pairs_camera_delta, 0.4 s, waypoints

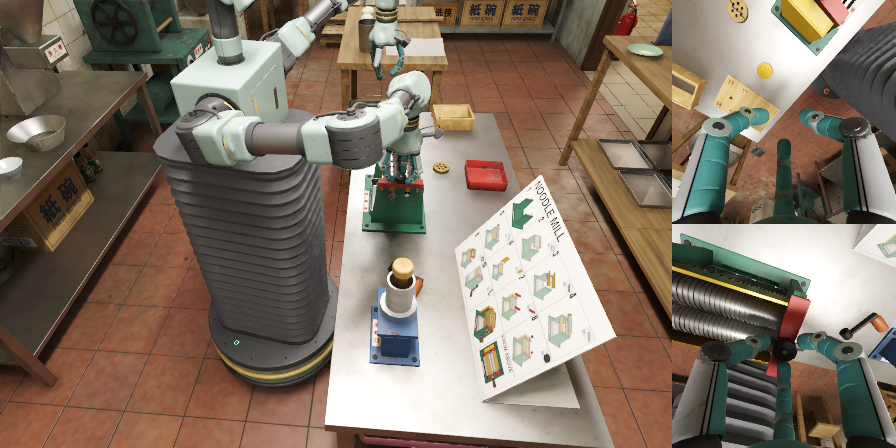R 173 -129 1104, 3 73 69, -31 66 -69, 36, tips 0 -26 146, 22 13 146, -23 13 147. L 145 -462 1264, 3 72 69, -46 63 -63, 40, tips 0 28 146, 24 -14 147, -24 -14 147. Base. Camera 853, -3 -72 -69

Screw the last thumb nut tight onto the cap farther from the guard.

R: position x=+0 y=+0 z=+0 rotation rx=-1.4 ry=-38.3 rz=-36.5 grip=-13 thumb thumb_x=+0 thumb_y=+8 thumb_z=+0 index index_x=-6 index_y=-3 index_z=+0 middle middle_x=+7 middle_y=-3 middle_z=+0 | L: position x=+0 y=+0 z=+0 grip=-1 index index_x=+0 index_y=+0 index_z=+0 middle middle_x=+0 middle_y=+0 middle_z=-1 | base forward=+0 left=+0 turn_left=+0.0
